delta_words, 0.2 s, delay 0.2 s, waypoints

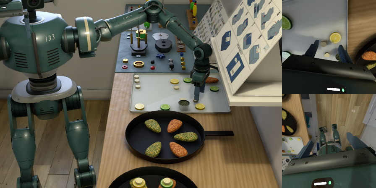R -443 539 1234, 0 100 0, -97 0 -24, 110. L 258 953 1523, 0 100 -1, -44 -1 -90, 64. Base. Camera 1014, 0 53 85, 100 1 0

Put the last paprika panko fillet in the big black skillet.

R right 0 L right 32 down 7 away 95 tipaway 1 ccw 5 B500500500
